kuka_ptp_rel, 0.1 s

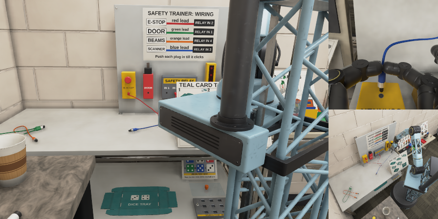R joints 57 41 9 104 -4 33 -107, 497 -505 128, 7 1 -100, 51 86 5, 0, tips 0 -13 158, 30 93 176, 0 9 161, -30 94 177. Torso joints 582. Camera -358 591 474, 77 -56 -30, -58 -81 1

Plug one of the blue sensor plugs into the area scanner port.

PTP_REL {A1 -0.01, A2 0.27, A3 0.16, A4 -0.66, A5 -0.13, A6 0.43, A7 -0.30}
GRIP(0.1)
